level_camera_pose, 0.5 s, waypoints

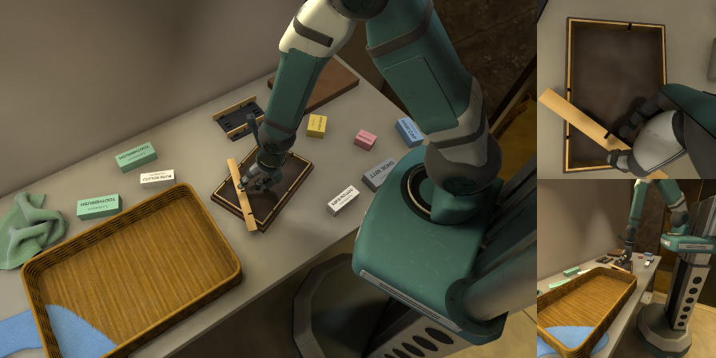R -51 813 508, -69 72 -9, 69 69 21, 11, tips 15 28 125, 15 65 125, 6 44 74. Base. Camera 1704, 0 84 55, 100 0 0
R487703377431572491569569521011t500500500i500500500m500500500 B500500500

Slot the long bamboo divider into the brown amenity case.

R487712377431572491569569521011t500499500i500501500
